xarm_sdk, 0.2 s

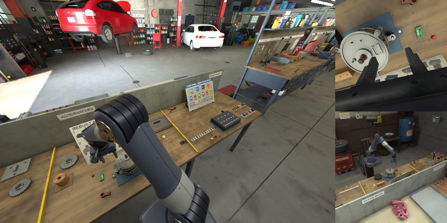R 469 234 205, 0 -1 -100, 7 100 -1, 58. Base. Camera 16 112 821, 67 -39 -63, -50 -87 0
arm.set_servo_cartesian([468.8, 234.2, 205.4, -179.5, -0.1, 175.7])
arm.set_gripper_position(447)
base.move(0.0, 0.0, 0.0)

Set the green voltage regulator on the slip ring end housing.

arm.set_servo_cartesian([479.7, 270.9, 187.6, -179.9, 0.0, 154.7])
